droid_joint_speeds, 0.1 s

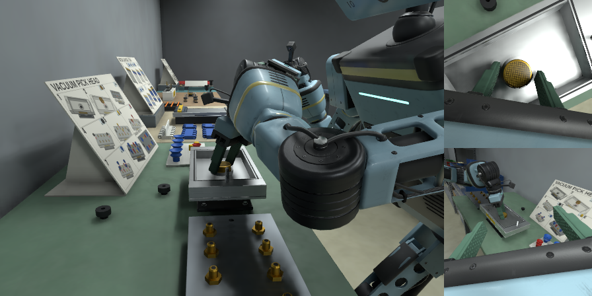R joints 17 40 67 135 -54 78 -47, 316 -371 264, 63 77 -7, 73 -56 39, 110. L joints 105 6 -71 100 -119 95 48, 487 -78 77, 29 -23 -93, -62 -79 0, 58. Torso joints 376. Base. Camera 541 596 309, -8 -96 -28, -100 8 0

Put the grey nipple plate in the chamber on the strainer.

[-0.04, 0.05, -0.04, 0.10, -0.10, -0.08, 0.11, 0.00, 0.06, -0.01, 0.05, -0.01, 0.06, 0.05, 0.00, 0.47, 0.000, 0.000, 0.000, 0.00]
